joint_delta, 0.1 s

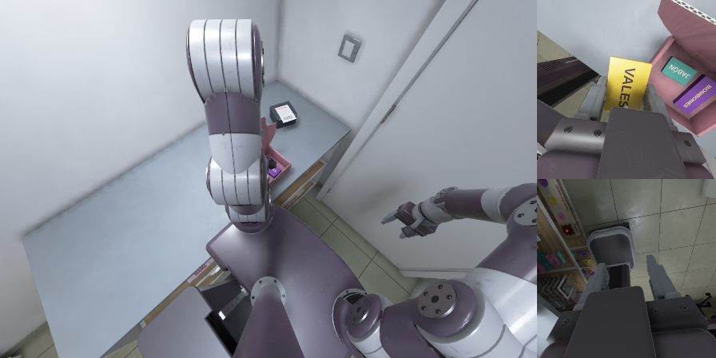R joints -1 20 29 102 0 34 1, 396 -183 138, -10 0 -100, -1 -100 0, 60. L joints 46 -5 29 142 -28 25 91, 133 328 174, -25 4 -97, 91 36 -22, 57. Torso joints 732. Base. Camera -14 44 788, 32 32 -89, 70 -71 0

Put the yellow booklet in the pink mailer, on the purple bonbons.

R500499499500501503499500 L388542517440519466523496 B500500500
